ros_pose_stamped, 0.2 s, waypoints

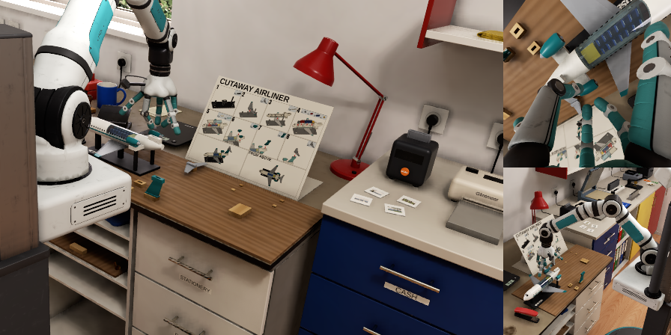R 598 280 150, 0 0 -100, 100 8 0, 26, tips 0 -23 147, 109 -35 133, 12 17 146, -12 16 146, -110 -36 131. Base. Camera -449 -786 661, 77 51 -39, 60 -79 13
pose: {position: {x: 0.5979, y: 0.2804, z: 0.1500}, orientation: {x: 0.680, y: 0.733, z: 0.001, w: 0.001}}
gripper: {position: 0.0263}
thumb: {thumb_x: 0.0000, thumb_y: -0.0225, thumb_z: 0.1470}
index: {index_x: 0.1085, index_y: -0.0353, index_z: 0.1330}
middle: {middle_x: 0.0120, middle_y: 0.0168, middle_z: 0.1463}
ring: {ring_x: -0.0118, ring_y: 0.0164, ring_z: 0.1462}
little: {little_x: -0.1105, little_y: -0.0360, little_z: 0.1314}
base: {forward: 0.0000, left: 0.0000, turn_left: 0.000}

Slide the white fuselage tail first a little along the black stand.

pose: {position: {x: 0.5853, y: 0.2667, z: 0.1558}, orientation: {x: 0.681, y: 0.732, z: -0.002, w: 0.002}}
gripper: {position: 0.0274}
thumb: {thumb_x: 0.0000, thumb_y: -0.0217, thumb_z: 0.1466}
index: {index_x: 0.1131, index_y: -0.0362, index_z: 0.1295}
middle: {middle_x: 0.0124, middle_y: 0.0170, middle_z: 0.1461}
ring: {ring_x: -0.0122, ring_y: 0.0171, ring_z: 0.1463}
little: {little_x: -0.1145, little_y: -0.0370, little_z: 0.1274}
base: {forward: 0.0002, left: -0.0006, turn_left: 0.000}
